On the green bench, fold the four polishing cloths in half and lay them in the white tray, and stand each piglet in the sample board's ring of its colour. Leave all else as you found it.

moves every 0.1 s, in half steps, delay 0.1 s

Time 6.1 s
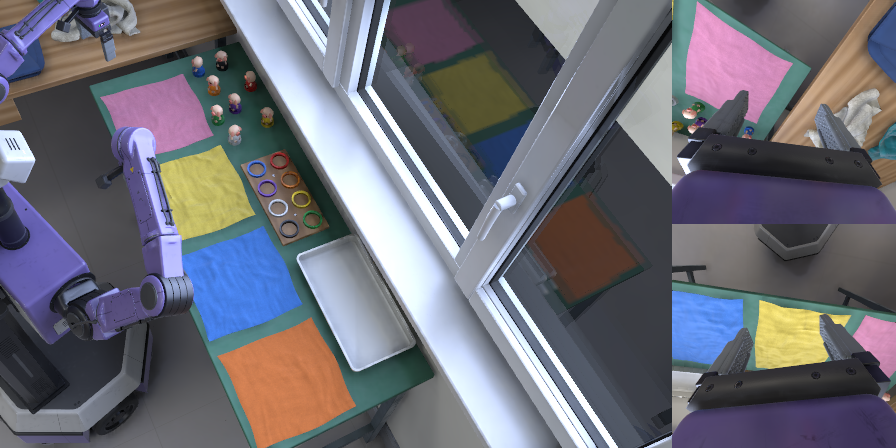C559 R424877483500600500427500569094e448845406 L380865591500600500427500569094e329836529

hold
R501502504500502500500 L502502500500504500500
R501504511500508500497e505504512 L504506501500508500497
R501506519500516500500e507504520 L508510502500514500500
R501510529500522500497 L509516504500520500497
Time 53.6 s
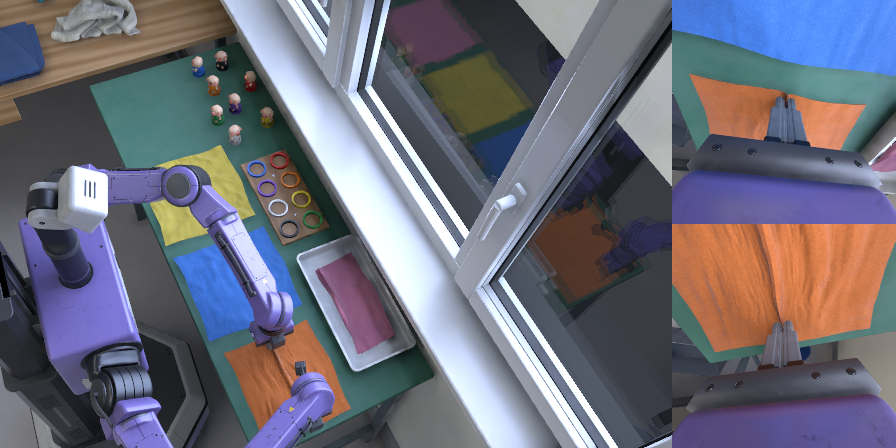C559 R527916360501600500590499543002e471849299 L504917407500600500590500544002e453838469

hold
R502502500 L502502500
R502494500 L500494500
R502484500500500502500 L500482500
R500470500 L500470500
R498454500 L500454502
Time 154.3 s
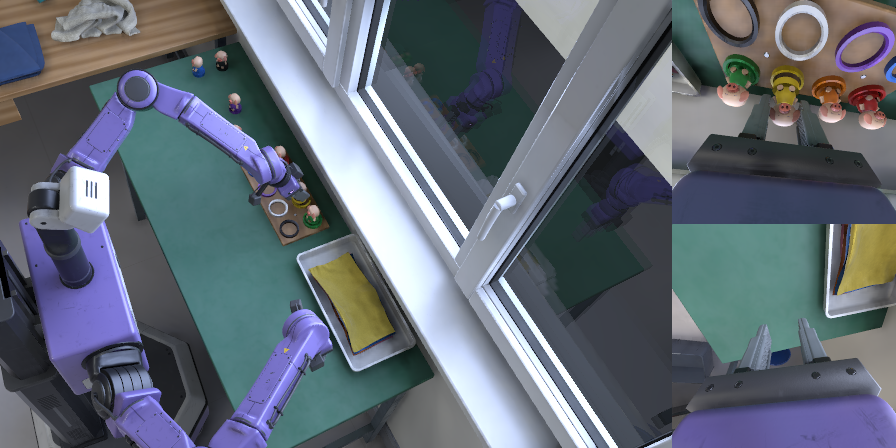C559 R527887387512599507587486547040e477828312 L520901510545586524452500588038e420826525

hold
L503500503
hold
hold
hold
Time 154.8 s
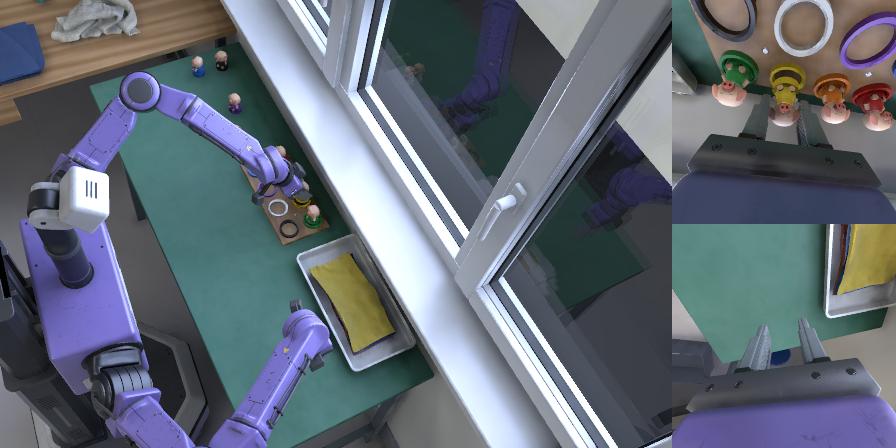C559 R527887387512599507587486547040e477828312 L522902511545586524452500588038e422827524

L498502500
L498504500
L498506501
L498508501
L498510501
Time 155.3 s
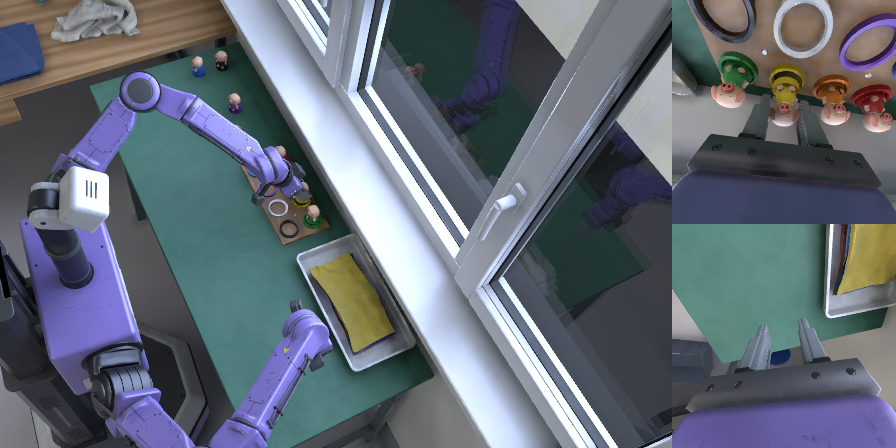C559 R527887387512599507587486547040e477828312 L521902512545586525452500588038e422827524

L498510500
L500510500e501510504
L500508500
L500508500
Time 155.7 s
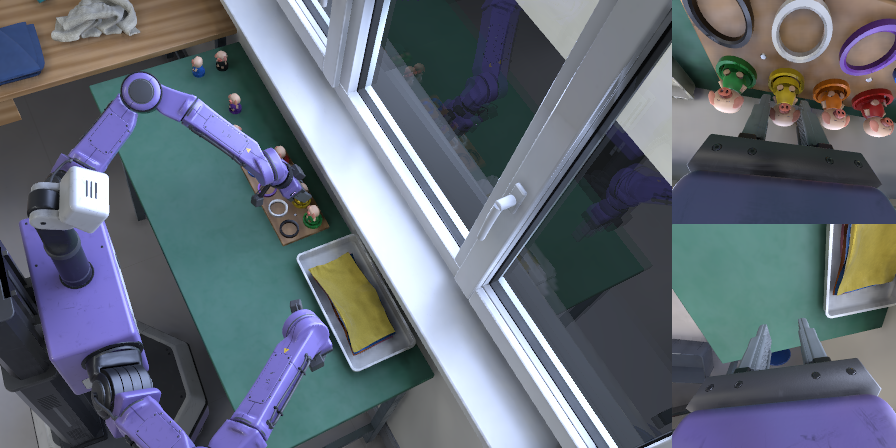C559 R527887387512599507587486547040e477828312 L521904512545586525452500588038e422827525

L500506500
hold
L500504500
hold
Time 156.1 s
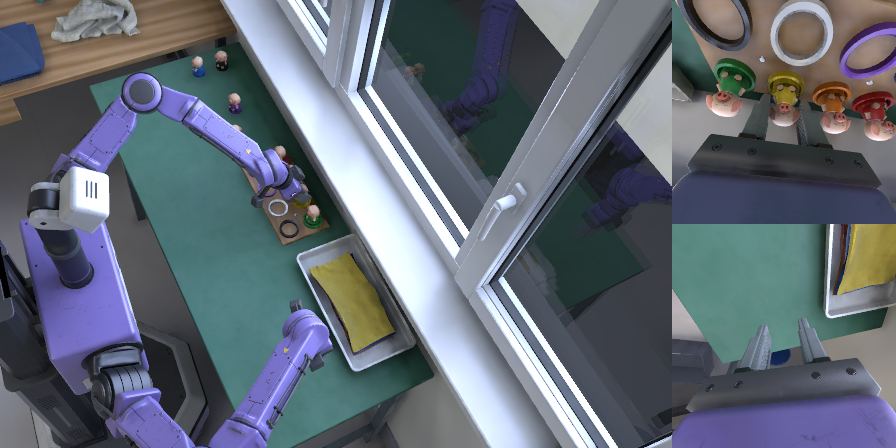C559 R527887387512599507587486547040e477828312 L521905512545586525452500588038e422828525

L500504500
hold
hold
L500504500500502500510
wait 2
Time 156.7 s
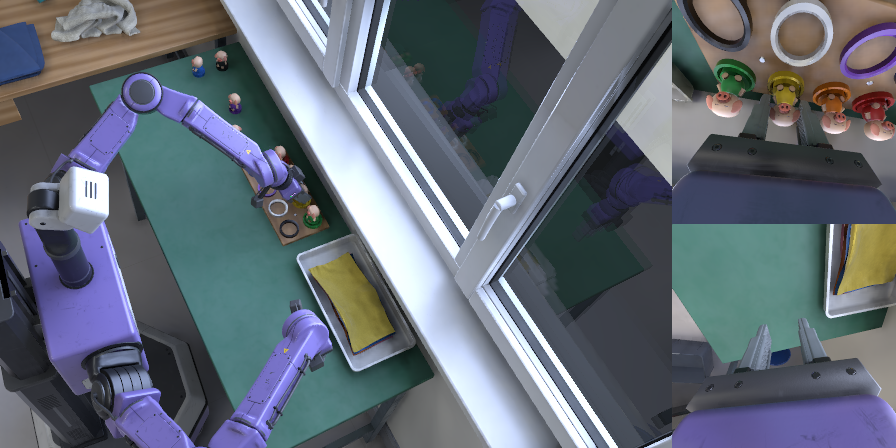C559 R527887387512599507587486547040e477828312 L521905511545586525452500588038e422828525

hold
hold
hold
L497494497
L493486494
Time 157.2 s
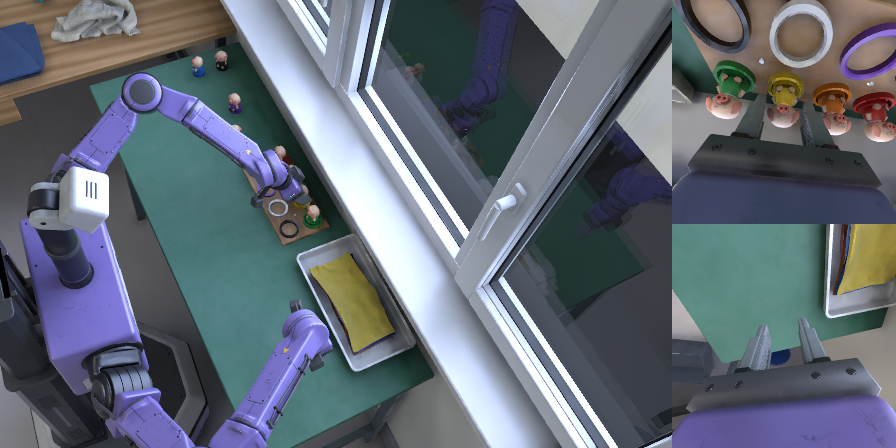C559 R527887387512599507587486547040e477828312 L521906512546586524453500588048e422829525

L486472490
L478458490
L468444490499504504500
L458436494497510505500e452480519
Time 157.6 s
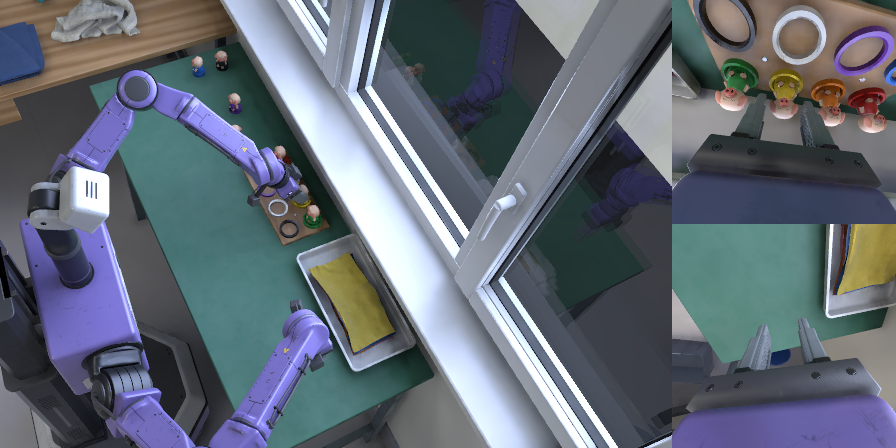C559 R527887387512599507587486547040e477828312 L518901510546586524453500588048e420826525

L451442504496518509500e443494531
L448456518495526511503
L446476534497532514500
L448490543497536514500
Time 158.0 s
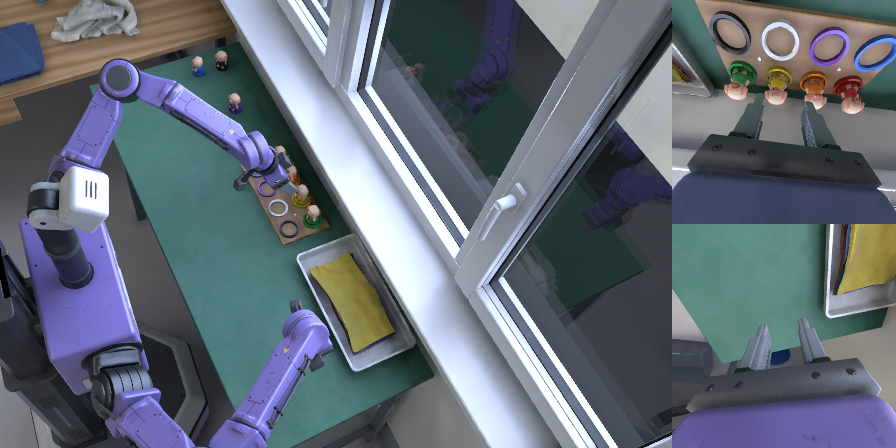C559 R527887387512599507587486547040e477828312 L510891511544588517463500593051e411824529

L446500552497540512500
L444502558498542510500
L443502564499544510500e431552538
L442500568499546510503
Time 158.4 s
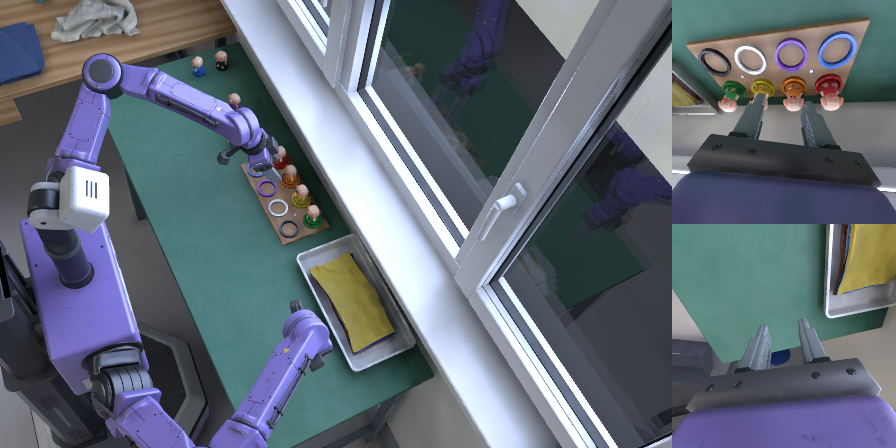C559 R527887387512599507587486547040e477828312 L500891520540591506487500599051e399830537

L441502570500546508500
L441502570500544508500
L443500570500542508500
L446500569502542507500
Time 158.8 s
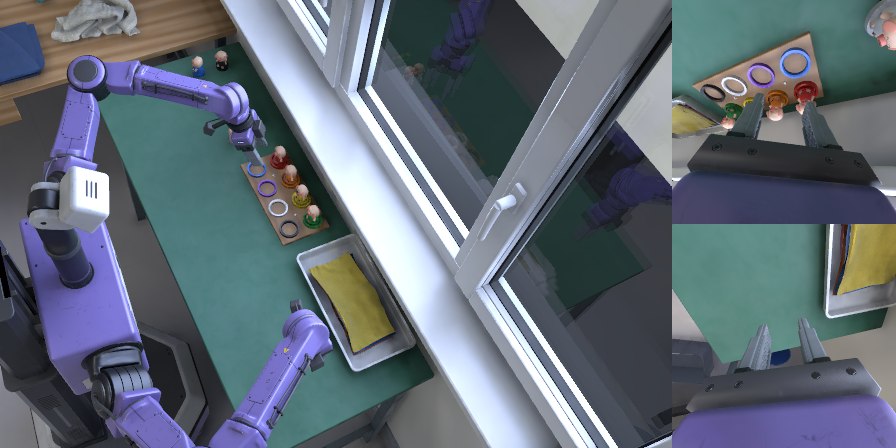C559 R527887387512599507587486547040e477828312 L490891532536593495514500599054e388839541

L448502567502538507500
L451504564502534507500
L455508563502532507500
L458512562502530507500
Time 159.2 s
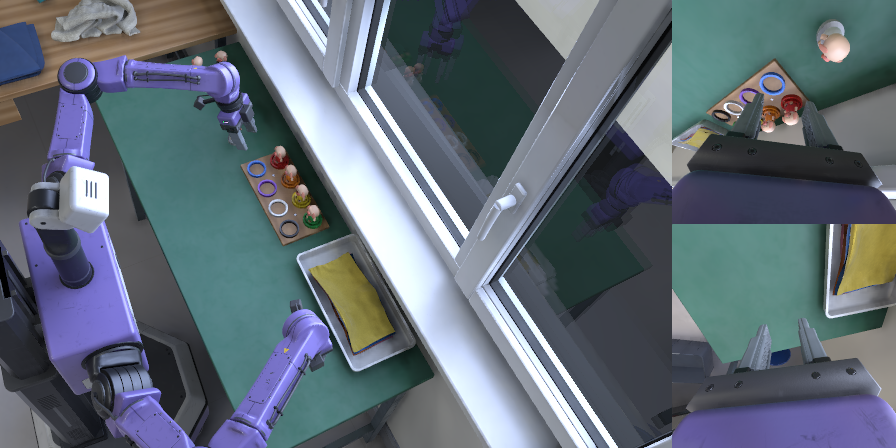C559 R527887387512599507587486547040e477828312 L481891544530595488536500593054e381843543

L460518562503528505500
L464522561503526505500
L467522556503522505500
L474520547503518503500
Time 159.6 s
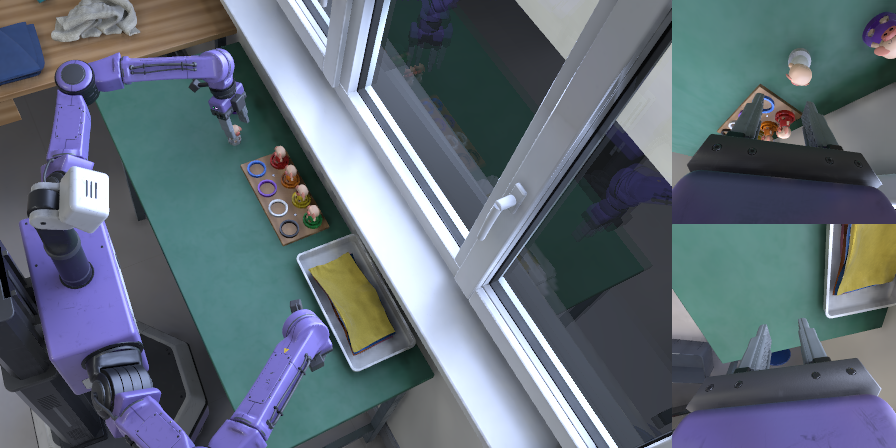C559 R527887387512599507587486547040e477828312 L474894555525596485552500586054e379846543

L481516536501512502500
L487512526501508502500
L492506516
L496502507502502500500
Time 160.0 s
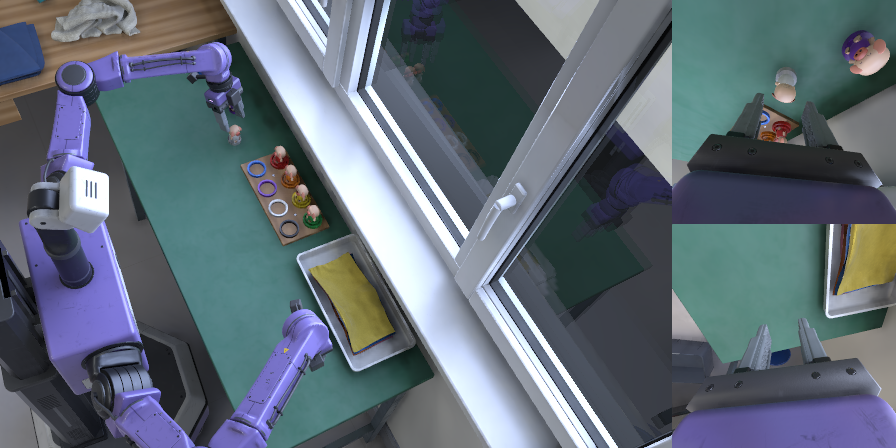C559 R527887387512599507587486547040e477828312 L470897561522596484558501581054e378847543

L500500502
hold
hold
L502508499
L505518495
